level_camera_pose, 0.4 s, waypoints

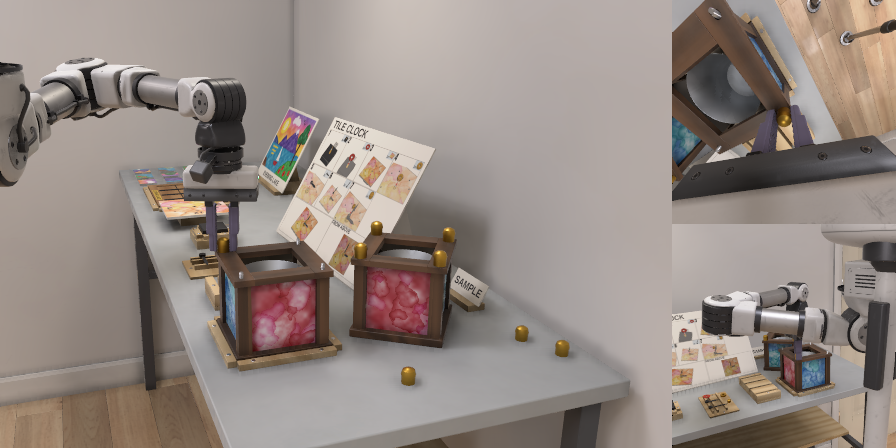R -173 356 1068, 0 100 0, -100 0 -4, 20. Base. Camera 504, 0 29 96, 100 -1 0
R457589517500600500400500496020 B500500500

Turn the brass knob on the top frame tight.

R457589517499600500437500578000
